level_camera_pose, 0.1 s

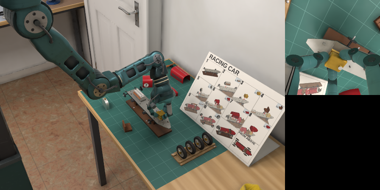R 68 898 997, -2 100 3, -53 -3 85, 26, tips 0 -16 150, 20 12 152, -20 12 152. Base. Camera 997, -1 62 78, 100 2 0
R517724499498600503447497585026t500500500i500500500m500500500 B500500500

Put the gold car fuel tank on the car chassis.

R517724499499600503447497585011t500504498i481492491m519493491
